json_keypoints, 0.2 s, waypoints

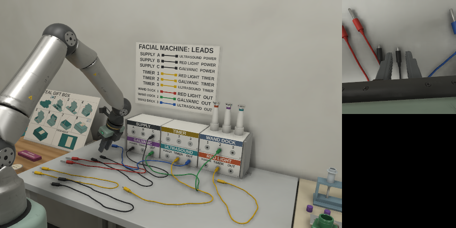R 563 144 49, 0 45 -89, 100 0 0, 24. Base. Camera -272 -705 509, 82 51 -25, 53 -84 4
{"arm": {"points": [562.7, 90.1, 156.3, 541.0, 144.4, 49.3, 584.6, 144.6, 49.4]}, "base": [0.0, 0.0, 0.000]}

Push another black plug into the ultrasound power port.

{"arm": {"points": [561.3, 89.9, 137.3, 539.6, 144.2, 30.3, 583.2, 144.3, 30.4]}, "base": [0.1, -0.1, 0.000]}
